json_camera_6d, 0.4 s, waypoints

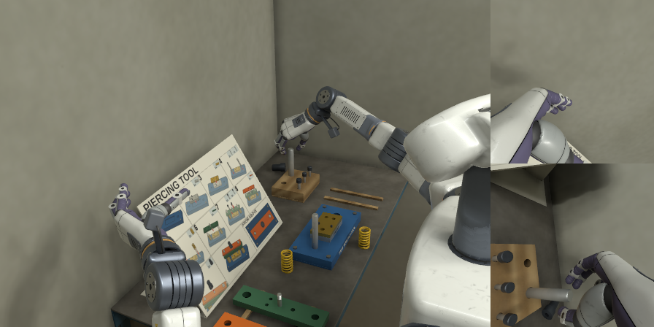R 149 -49 1593, -4 58 82, -98 14 -15, 35, tips 15 22 125, 23 72 125, 7 72 126, -10 40 66, -21 39 60. L -167 53 891, 21 -56 80, 97 3 -23, 96, tips 15 12 123, 21 -106 124, 4 -106 125, -13 -107 122, -28 -104 102. Base. Camera 1632, -6 -89 -45
{"right": {"position": [0.149, -0.049, 1.593], "rotation": [0.199, 0.804, -0.560, -0.979, 0.141, -0.145], "gripper": 0.035, "thumb": [0.015, 0.022, 0.125], "index": [0.023, 0.072, 0.125], "middle": [0.007, 0.072, 0.126], "ring": [-0.010, 0.040, 0.066], "little": [-0.021, 0.039, 0.060]}, "left": {"position": [-0.167, 0.053, 0.891], "rotation": [-0.109, -0.826, -0.553, 0.972, 0.027, -0.232], "gripper": 0.096, "thumb": [0.015, 0.012, 0.123], "index": [0.021, -0.106, 0.124], "middle": [0.004, -0.106, 0.125], "ring": [-0.013, -0.107, 0.122], "little": [-0.028, -0.104, 0.102]}, "base": [0.000, 0.000, 0.000]}

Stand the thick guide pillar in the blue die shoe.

{"right": {"position": [0.150, -0.039, 1.598], "rotation": [0.198, 0.806, -0.559, -0.980, 0.140, -0.145], "gripper": 0.035, "thumb": [0.015, 0.022, 0.124], "index": [0.023, 0.072, 0.125], "middle": [0.007, 0.072, 0.126], "ring": [-0.010, 0.040, 0.066], "little": [-0.021, 0.039, 0.060]}, "left": {"position": [-0.167, 0.053, 0.891], "rotation": [-0.109, -0.826, -0.553, 0.972, 0.027, -0.232], "gripper": 0.096, "thumb": [0.015, 0.012, 0.123], "index": [0.021, -0.106, 0.124], "middle": [0.004, -0.106, 0.125], "ring": [-0.013, -0.107, 0.122], "little": [-0.028, -0.104, 0.102]}, "base": [0.000, 0.000, 0.000]}
